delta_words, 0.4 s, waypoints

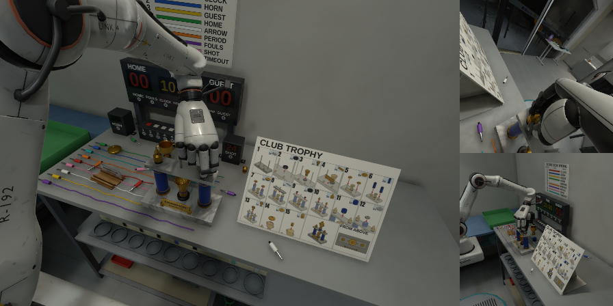R -39 432 474, 1 100 0, 29 -1 -96, 17, tips 20 46 176, 34 85 179, 8 85 177, -15 61 80, -31 60 73. Base. Camera 634, 5 62 78, 100 -8 0

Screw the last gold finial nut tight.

R away 1 ccw 6 tipleft 1 open 5t500497500i500503500m500502500r500500500l501499500 B500500500
